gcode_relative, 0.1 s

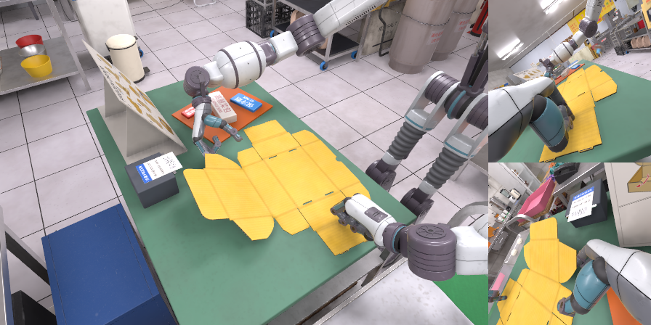R 751 -248 42, -43 80 -41, 86 22 -46, 49, tips 21 10 153, 21 106 155, 8 54 93. L 613 140 17, 3 -38 -92, -7 92 -38, 0, tips 30 -54 100, 25 -63 154, 9 -54 93. Base. Camera 1068 398 731, -35 -60 -72, -86 52 -1

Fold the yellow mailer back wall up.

T1 G91 G1 X-6.7 Y8.5 Z0.3 A0.0 B0.0 C0.0 S49.3
